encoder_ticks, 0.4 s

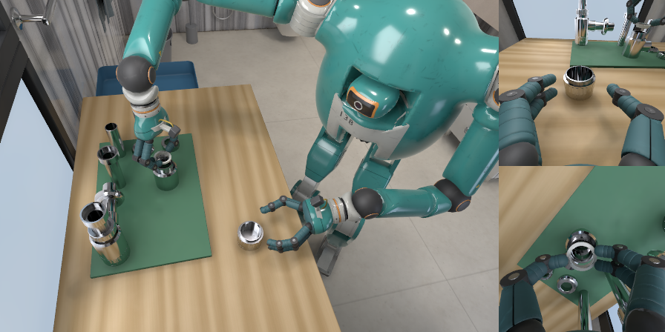R joints 89 87 -78 95 -76 71 -157, 497 -378 869, 1 14 -99, 100 5 1, 35, tips 0 -27 130, 12 24 131, -12 24 131. L joints 24 12 -31 112 -158 34 -101, 473 -69 811, 65 -71 -26, -74 -67 -1, 75, tips 0 47 145, 12 -46 146, -12 -46 146. Torso joints 432. Base. Camera 853 57 1508, -56 -30 -77, -55 83 7
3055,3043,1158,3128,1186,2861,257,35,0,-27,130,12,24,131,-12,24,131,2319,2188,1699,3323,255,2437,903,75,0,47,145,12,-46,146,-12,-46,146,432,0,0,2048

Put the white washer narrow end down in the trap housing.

3051,3038,1158,3123,1185,2857,247,20,0,-25,129,12,21,130,-12,22,130,2318,2188,1699,3323,255,2437,903,76,0,47,146,12,-46,146,-12,-46,146,432,0,0,2048
